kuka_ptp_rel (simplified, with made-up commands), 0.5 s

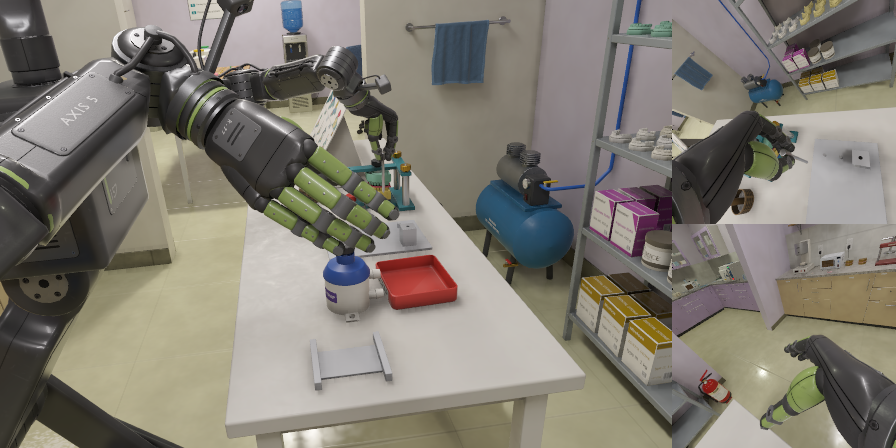R joints 93 80 -63 143 54 -105 141, 418 -344 328, 73 19 -66, 24 -97 0, 96, tips 15 -12 123, 21 106 124, 4 106 125, -13 107 122, -28 104 102. L joints 84 44 -74 97 49 -98 81, 571 262 180, 1 0 -100, -81 -59 0, 4, tips 15 -37 124, 24 -54 126, 6 -58 125, -10 -43 56, -22 -42 51. Torso joints 438. Base. Camera 355 -784 497, 9 91 -41, 99 -13 -6

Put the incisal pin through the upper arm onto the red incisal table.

R: PTP_REL {A1 0.73, A2 -0.54, A3 0.49, A4 -0.58, A5 0.74, A6 -0.68, A7 -0.56}
L: PTP_REL {A1 3.75, A2 12.67, A3 1.03, A4 2.50, A5 3.66, A6 -3.53, A7 -0.25}
L: GRIP(0.0)
L: SET_index({index_x -0.3, index_y 0.9, index_z -0.8})
SET_torso({t1 -5.4})
